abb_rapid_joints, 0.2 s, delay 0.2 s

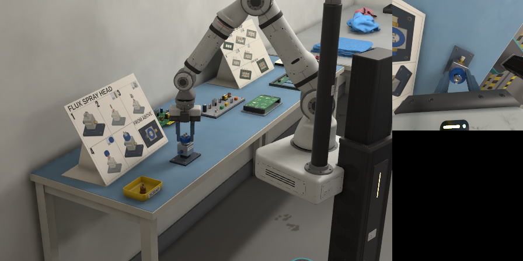R joints -39 28 118 0 34 -99, 417 290 85, 0 1 -100, -68 -73 -1, 38. Torso joints 486. Camera -1068 1532 918, 70 -61 -38, -66 -75 0
MoveAbsJ [-39.1,27.6,118.1,0.3,33.9,-98.5], vmax, fine, tool0;
g_MoveTo 37.6;
Set_torso [486.0];

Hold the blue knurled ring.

MoveAbsJ [-39.1,27.6,118.1,0.1,33.9,-43.9], vmax, fine, tool0;
g_MoveTo 0.5;
